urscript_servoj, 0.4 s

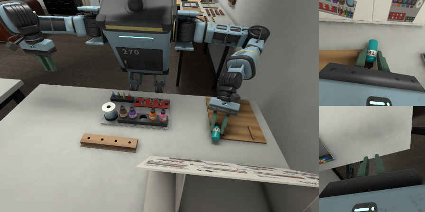R joints 128 77 -76 126 -74 107 -125, 373 -355 170, 1 0 -100, -5 -100 0, 19. L joints 128 84 -114 120 -123 37 -143, 532 393 34, 69 -17 -70, -25 -97 -1, 29. Torso joints 384. Base. Camera 925 183 543, -70 -5 -71, -10 100 2
servoj([2.2340, 1.3352, -1.3224, 2.2052, -1.2937, 1.8653, -2.1736]) # right
rq_move(212) # right
servoj([2.2390, 1.4724, -1.9881, 2.0931, -2.1416, 0.6460, -2.4960]) # left
rq_move(187) # left
set_torso([0.384])
set_base([0.000, 0.000, 0.0000])

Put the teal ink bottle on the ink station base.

servoj([2.2785, 1.4901, -1.9401, 2.1118, -2.0540, 0.7130, -2.5560]) # left
rq_move(255) # left
